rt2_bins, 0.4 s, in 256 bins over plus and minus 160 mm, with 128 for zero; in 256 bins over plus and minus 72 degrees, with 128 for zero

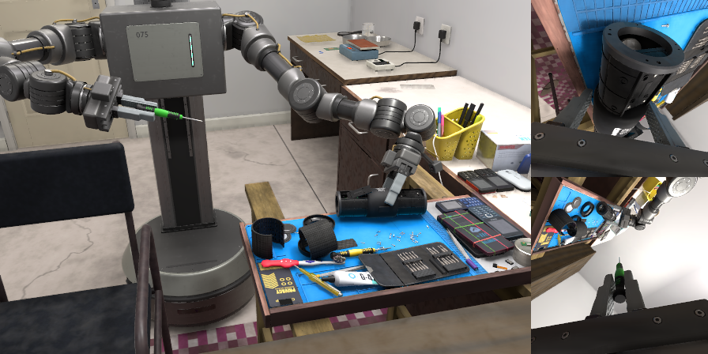R 652 -31 290, 19 96 -22, -82 28 50, 16. L 714 486 42, 42 -54 -73, 82 -12 56, 78. Camera 1620 48 611, -88 15 -46, 18 98 -3

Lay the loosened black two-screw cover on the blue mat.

0 129 128 128 104 59 154 255 121 137 140 133 132 129 74
